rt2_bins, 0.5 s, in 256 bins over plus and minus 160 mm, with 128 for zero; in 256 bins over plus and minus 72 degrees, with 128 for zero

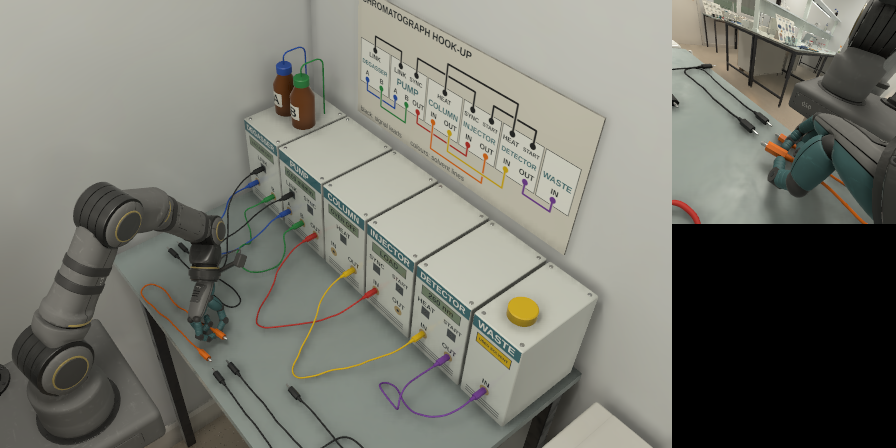R 353 7 23, 14 -44 -88, -95 -30 0, 3, tips 15 27 90, 15 49 91, 6 37 56. Base. Camera 20 -854 1163, 44 59 -68, 79 -61 -1

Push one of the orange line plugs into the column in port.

0 128 128 130 128 128 128 255 128 128 128 128 128 128 128 128 128 128 128 128
